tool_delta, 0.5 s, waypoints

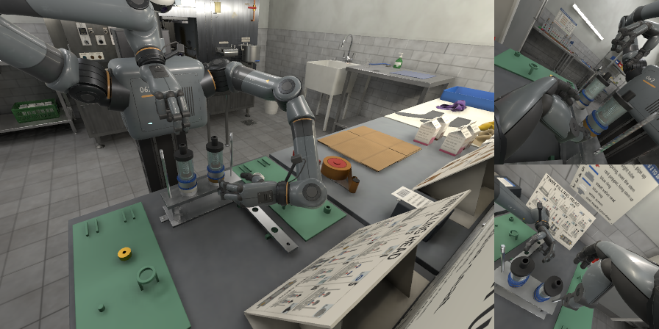R -174 223 530, 0 100 -1, 56 -1 -83, 68, tips 16 4 123, 27 89 125, 6 89 124, -13 40 67. L -26 393 516, -61 23 76, 78 0 63, 61, tips 16 -8 124, 27 -85 125, 6 -86 124, -13 -40 67. Base. Camera 527, 2 55 84, 100 -4 0

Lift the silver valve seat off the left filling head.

R500500500500500500499t500501500i500500500m500500500r500500500 L503499527501503499501t500500500i500500500m500500500r500501500 B500500500
